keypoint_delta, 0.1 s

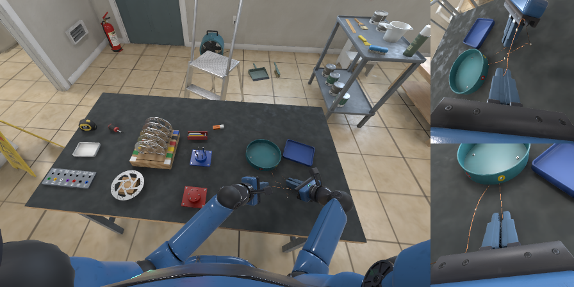R 336 791 364, -40 67 63, 84 0 54, 7. L 196 712 315, 69 58 44, 4 58 -81, 2. Base. Camera 1611, 0 81 59, 100 0 0

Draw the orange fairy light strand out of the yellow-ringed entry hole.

R502500495506501504494501497 L500500499500497504501502497 B500500500
